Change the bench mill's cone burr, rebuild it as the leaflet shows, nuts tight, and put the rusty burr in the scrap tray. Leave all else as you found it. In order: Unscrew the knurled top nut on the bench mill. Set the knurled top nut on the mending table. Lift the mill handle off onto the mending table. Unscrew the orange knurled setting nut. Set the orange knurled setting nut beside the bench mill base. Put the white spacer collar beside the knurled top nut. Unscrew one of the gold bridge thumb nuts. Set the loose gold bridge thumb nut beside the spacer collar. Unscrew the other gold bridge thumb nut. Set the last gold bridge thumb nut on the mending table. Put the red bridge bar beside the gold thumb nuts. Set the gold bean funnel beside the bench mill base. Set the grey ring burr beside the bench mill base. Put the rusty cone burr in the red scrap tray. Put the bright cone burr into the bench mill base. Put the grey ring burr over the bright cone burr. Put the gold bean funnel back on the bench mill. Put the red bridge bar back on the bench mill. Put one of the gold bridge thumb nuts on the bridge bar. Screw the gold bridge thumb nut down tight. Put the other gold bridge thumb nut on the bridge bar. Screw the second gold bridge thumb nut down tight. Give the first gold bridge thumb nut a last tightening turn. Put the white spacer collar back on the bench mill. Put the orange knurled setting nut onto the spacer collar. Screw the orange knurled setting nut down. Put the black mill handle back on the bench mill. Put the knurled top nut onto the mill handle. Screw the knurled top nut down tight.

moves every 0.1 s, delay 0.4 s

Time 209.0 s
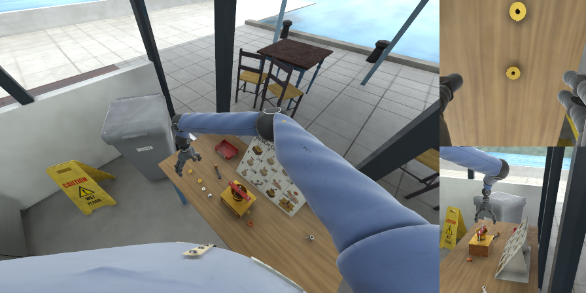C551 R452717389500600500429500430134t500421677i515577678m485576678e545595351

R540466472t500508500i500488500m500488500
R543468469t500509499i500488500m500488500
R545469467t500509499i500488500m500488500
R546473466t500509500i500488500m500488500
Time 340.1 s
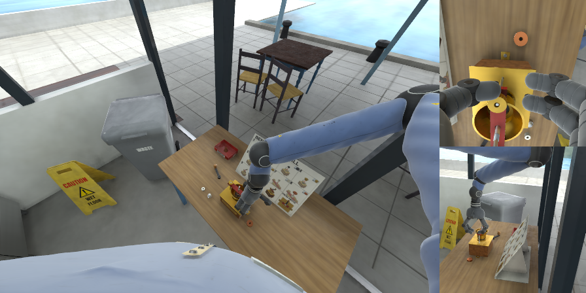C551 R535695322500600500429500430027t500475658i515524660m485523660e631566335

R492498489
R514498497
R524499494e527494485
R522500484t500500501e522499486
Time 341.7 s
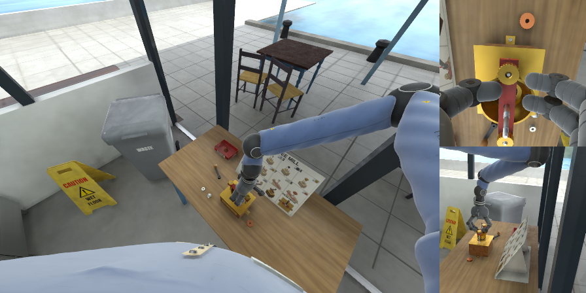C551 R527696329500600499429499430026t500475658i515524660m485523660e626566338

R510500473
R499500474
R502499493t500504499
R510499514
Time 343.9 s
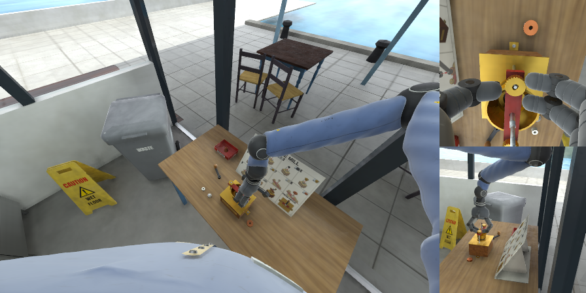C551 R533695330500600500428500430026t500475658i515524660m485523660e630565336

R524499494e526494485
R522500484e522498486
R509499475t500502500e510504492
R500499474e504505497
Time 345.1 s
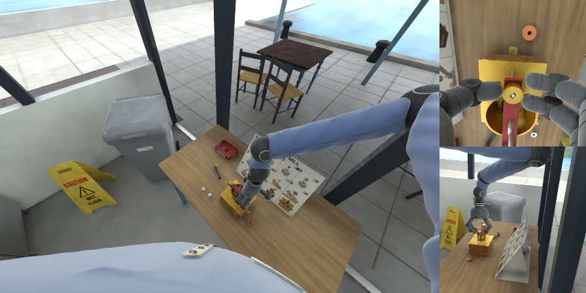C551 R534695329500600500428500430025t500476658i515524660m485523660e632565334

R524498495
R522500483
R509500474
R499499474t500503499
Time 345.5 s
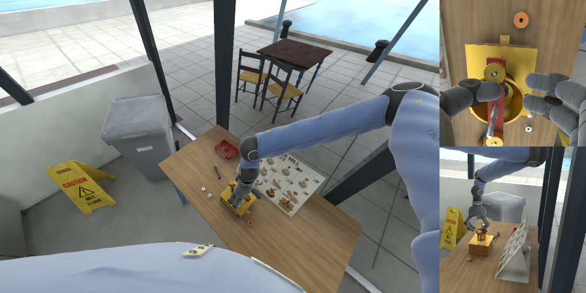C551 R528695328500600500429500430026t500475658i515524660m485523660e624566339

R502499493
R509499516t500504499e514493491
R499499530e503491499
R481500529t500501500
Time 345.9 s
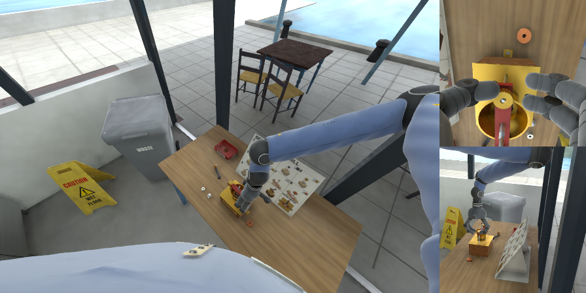C551 R534695322499600500428500430029t500472659i515524660m485523660e630566335

R469500510t500499500
R471499491
R491498489
R514498496
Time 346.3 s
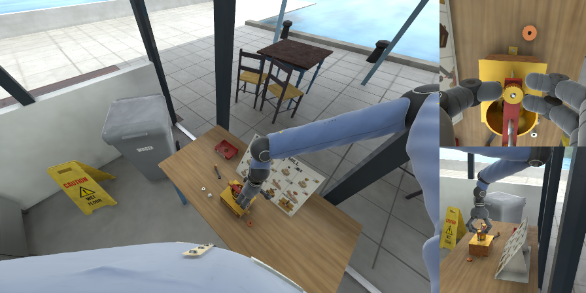C551 R534696329500600500428500430025t500476658i515524660m485523660e632565335

R524498494
R522500484
R509500475e511502493
R499499474t500503499
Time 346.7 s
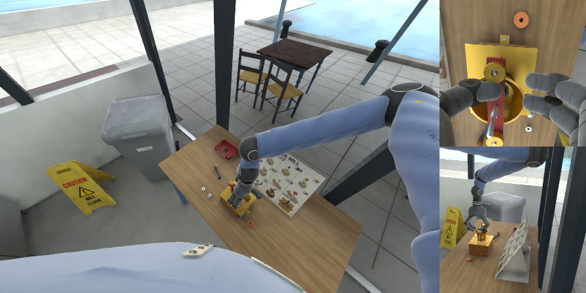C551 R528696328500600500428500430026t500475658i515524660m485523660e624567339

R502498493t500504499
R509499515
R496499528t500502499
R478500525t500500499e481499512
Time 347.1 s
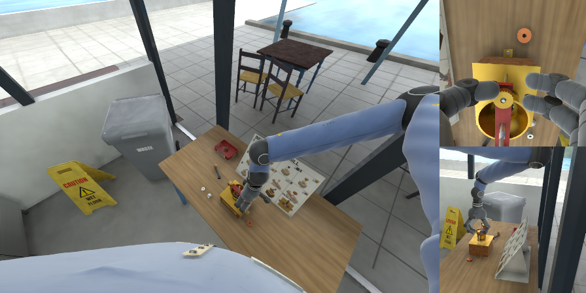C551 R534696322500600500429500430029t500472659i515524660m485523660e630566335

R482500511t500499500e484499510
R499499494
R510498483
R511498478
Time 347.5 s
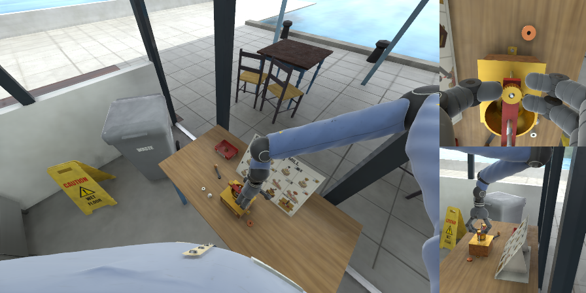C551 R533696328500600500428500430025t500476658i515524660m485523660e632566335

R504499476
R497499478t500503499
R501499498
R510499519t500503499
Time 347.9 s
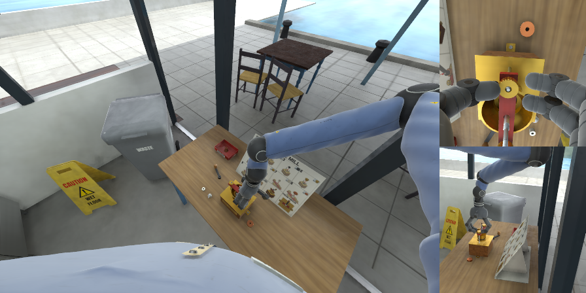C551 R534695326500600500428500430029t500473659i515524660m485523660e630565336

R505499524
R495500516t500501500e498496502
R491500507t500499500
hold
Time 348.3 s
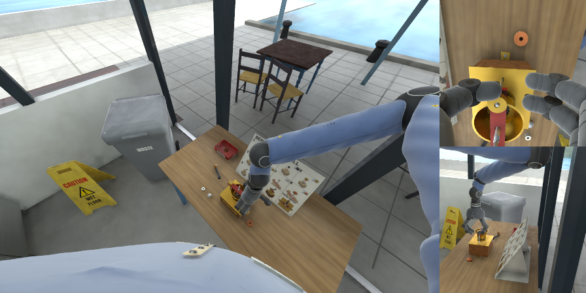C551 R535696322500600500428500430026t500475658i515524660m485523660e631567335

hold
hold
R499499499
hold
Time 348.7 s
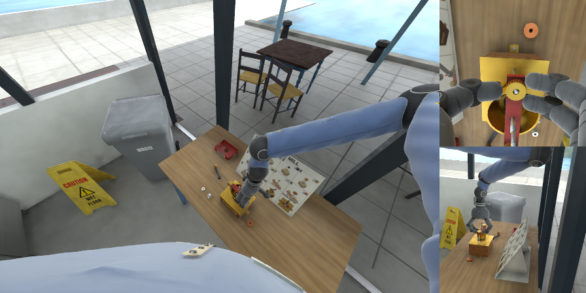C551 R535696328500600500428500430026t500476658i515524660m485524660e631565335

R495499503
R488499509
R480499506
R474499493
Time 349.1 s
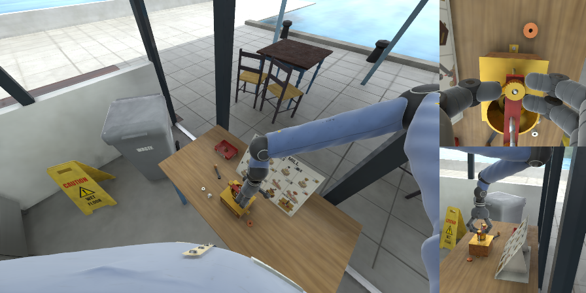C551 R535696328500600500428500430026t500475658i515524660m485524660e631565335

R483498487
R505498494
R520499497
R524499489e525496485
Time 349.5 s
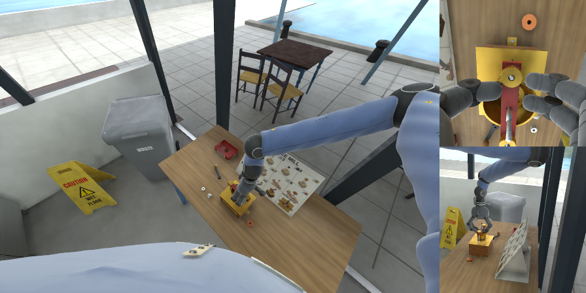C551 R529696330500600500428500430026t500475658i515524660m485524660e627566337

R516499478t500501500
R503499472
R499499483t500504499
R507499506
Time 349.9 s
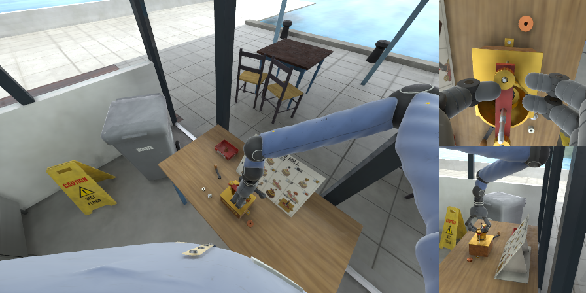C551 R532696328500600500429500430028t500473659i515524660m485524660e628567337

R506499524t500503499
R490500531e492495505
R474500520t500499500
R467499499
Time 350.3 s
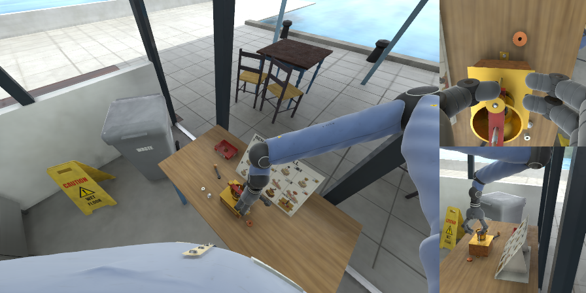C551 R534696321500600500429500430027t500474659i515524660m485524660e630567335

R480499488
R504499494
R521498497
R525499489
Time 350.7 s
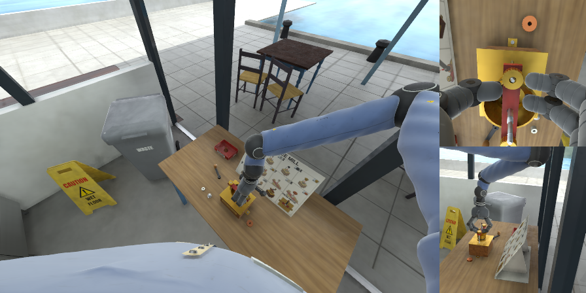C551 R529696330500600499428499430026t500476658i515524660m485524660e627565337

R516499478t500501500
R502499472e504503497
R499499483t500503499
R507499506t500504499
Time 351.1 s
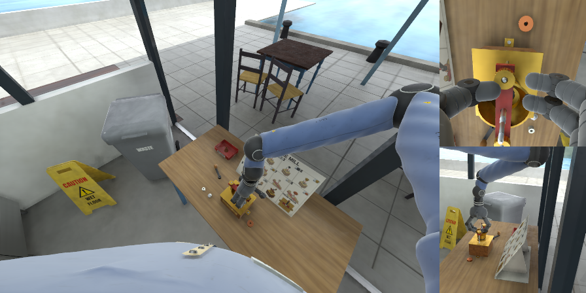C551 R532696328500600500429500430028t500473659i515524660m485524660e628566337

R506499524
R490499531
R474500520t500499500
R467500499t500499500e471503518
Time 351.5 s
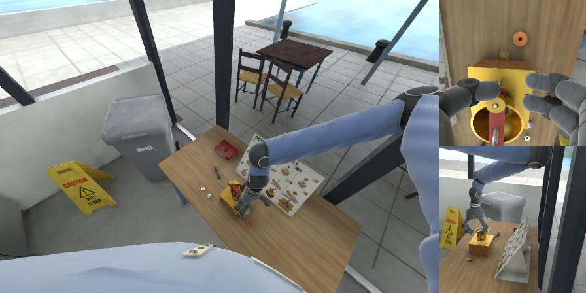C551 R534696321500600500428500430027t500474659i515524660m485524660e630567335

R479499488e484502510
R504498494
R521498497
R524499489
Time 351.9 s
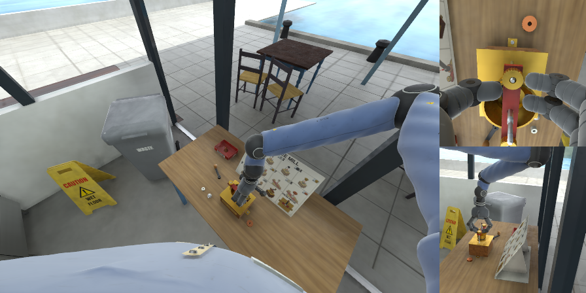C551 R529696330500600499428499430026t500475659i515524660m485524660e628566337

R516500478
R503500472
R499499482t500503499
R507499505t500504499
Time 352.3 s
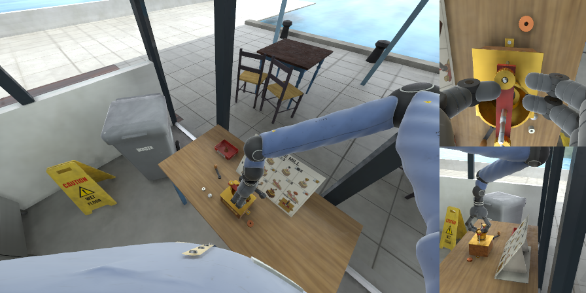C551 R532696328500600500429500430028t500473659i515524660m485524660e628566337

R509499521500489499500e513491493
R500499521500469500500t500501500e499488501
R491499514500455500500t500499500e490488508
R491499507501450500500e491492506
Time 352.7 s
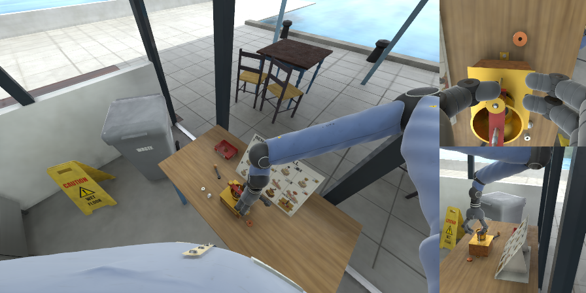C551 R534696321500600500429500430027t500474659i515524660m485524660e631568335

R494498502501449500500e495491504
R498499498501449500500e499491502
R499499498501452500500
R499499499500468500500
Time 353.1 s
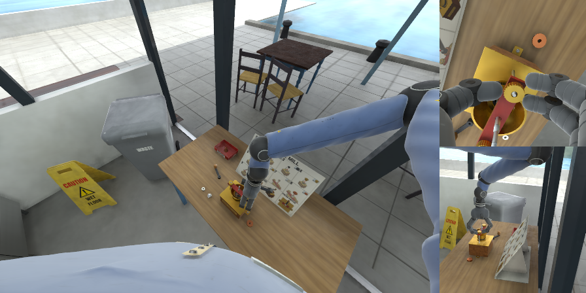C551 R534696328500600499468499405026t500476659i515524660m485524660e630563336

R498499500500487500500
hold
hold
Rt500503500i500497500m500497500
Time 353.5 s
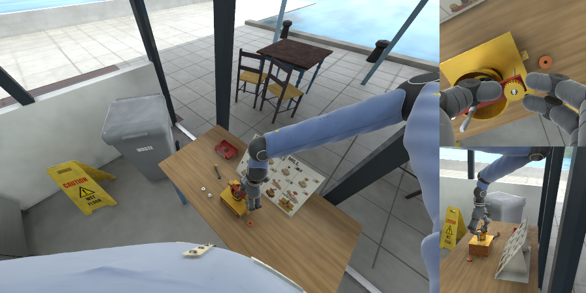C551 R534696328500600500536500407026t500475659i515524660m485524660e628560338

R499499499500501500500t500505500i500495500m500495500
R499499499500502500500
Rt500503500i500495500m500495500
R499498499500501500500t500503500i500495500m500495500
R499499499500502500500t500498500i500495500m500495500
